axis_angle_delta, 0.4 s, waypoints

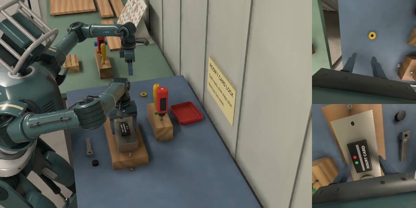R 395 16 917, 0 -1 -100, -96 -28 1, 78. L 384 408 976, 0 1 -100, 15 -99 -1, 44. Base. Camera 622 -1318 1932, -6 83 -55, 100 5 -2

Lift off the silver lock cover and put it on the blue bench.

right position: 0.0 0.0 1.4; rotation: 0.63 -0.77 0.09 0.1; gripper: 6.8
left position: 0.0 0.0 0.0
base: 0.0 0.0 0.0
